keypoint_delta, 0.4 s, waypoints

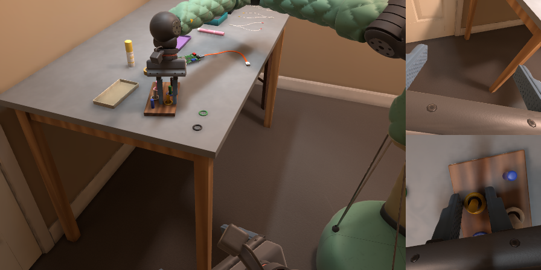R -107 562 889, 0 94 -34, -100 0 0, 30. L -8 451 292, -58 47 67, 76 2 65, 110. Camera 591, 0 62 79, 100 0 0

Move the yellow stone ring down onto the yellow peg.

R501494500508500500490500501 L500500500500500501500500501
